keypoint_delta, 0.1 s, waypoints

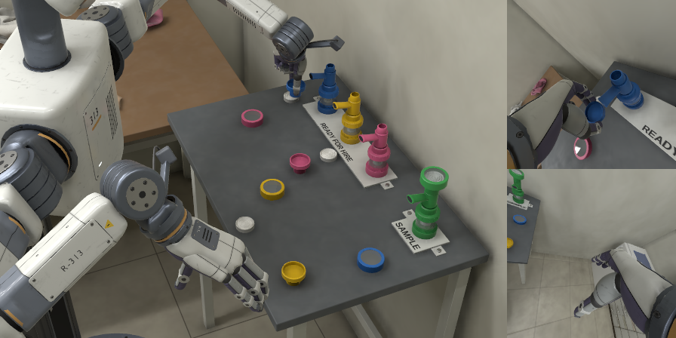R -57 867 732, 0 100 0, 99 0 -14, 96, tips 15 -12 123, 21 106 124, 4 106 125, -13 107 122, -28 104 102. L 94 1097 1577, 0 100 0, -1 0 -100, 41, tips 15 -18 124, 24 -75 125, 6 -75 125, -10 -40 63, -21 -39 57. Base. Camera 1186, -1 66 75, 100 1 0

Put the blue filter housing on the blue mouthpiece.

R500499500 L500452516494500514506501484t501487498i499508499m501508498r500500498l501500498 B500500500
